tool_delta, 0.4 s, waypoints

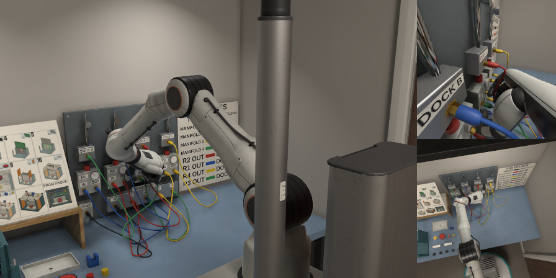R -265 554 1549, -28 84 47, 82 -5 57, 23, tips 24 37 154, 24 100 156, 8 62 107, -14 57 91, -30 56 84. Base. Camera 689, 0 25 97, 100 1 0

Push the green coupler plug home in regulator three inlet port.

R485497486500499499509t499492501i500502501m500500502r500500503l501500501 B500500500
